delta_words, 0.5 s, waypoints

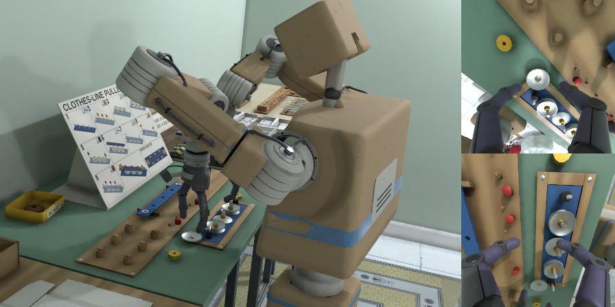R 8 588 1350, 0 100 0, 95 0 -32, 57, tips 0 -37 136, 0 37 137. L -39 581 1188, 0 100 0, -52 0 85, 63, tips 0 44 146, 0 -36 146. Base. Camera 635, 3 32 95, 100 -9 0

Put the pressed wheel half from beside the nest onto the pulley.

R left 80 up 9 away 129 tipaway 0 close 1t500500500i500500500 L right 1 down 9 cw 5 close 4t500495500i500498501 B500500500
